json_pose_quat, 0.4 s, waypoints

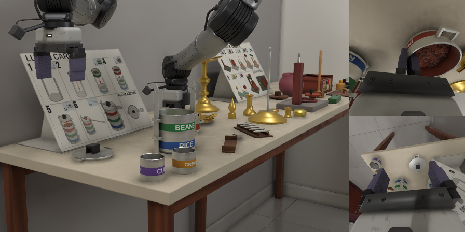R 611 -109 233, 0 0 -100, 3 -100 0, 94. L 128 -112 46, 0 0 -100, -99 -13 0, 6. Base. Camera 1327 684 331, -82 -55 -18, -56 83 0
{"right": {"position": [0.611, -0.109, 0.233], "rotation": [0.001, 1.000, 0.016, 0.000], "gripper": 0.094}, "left": {"position": [0.128, -0.112, 0.046], "rotation": [0.000, 0.752, -0.659, 0.000], "gripper": 0.006}, "base": [0.000, 0.000, 0.000]}

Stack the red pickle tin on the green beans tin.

{"right": {"position": [0.612, -0.109, 0.233]}, "left": {"position": [0.132, -0.109, 0.112], "rotation": [0.001, 0.786, -0.618, 0.000], "gripper": 0.003}}
